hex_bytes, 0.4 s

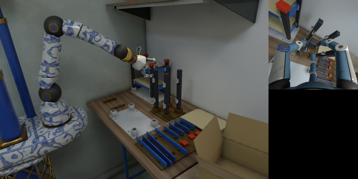R 83 351 1096, 69 58 43, 53 1 -85, 47, tips 0 -32 147, 27 16 146, -27 15 146. Base. Camera 649, -3 40 92, 100 7 0

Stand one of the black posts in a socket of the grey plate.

7F380B838800800800AAD800800800800800800800800800800800800
